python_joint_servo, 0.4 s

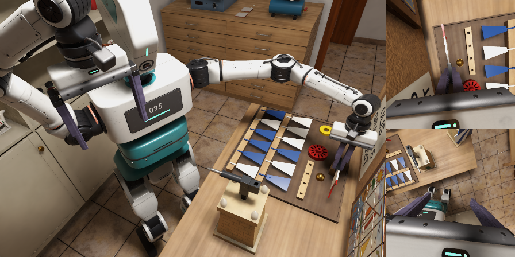R joints 166 23 -124 73 -27 115 -137, 331 -171 516, 0 0 -100, 0 -100 0, 128. L joints 95 54 -100 51 103 -85 -69, 559 490 97, 6 -12 -99, -90 -43 0, 11. Torso joints 376. Base. Camera 776 -234 888, -62 36 -69, 56 82 -8
right.servo_j([2.891, 0.399, -2.158, 1.278, -0.476, 2.011, -2.383])
right.gripper.move(0.128)
left.servo_j([1.662, 0.948, -1.746, 0.891, 1.798, -1.475, -1.196])
left.gripper.move(0.011)
torso.move(0.376)
base.move(0.000, 0.000, 0.000)

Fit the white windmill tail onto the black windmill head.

right.servo_j([2.891, 0.400, -2.159, 1.280, -0.477, 2.009, -2.383])
left.servo_j([1.829, 0.976, -1.741, 1.156, 1.773, -1.555, -0.699])
left.gripper.move(0.001)
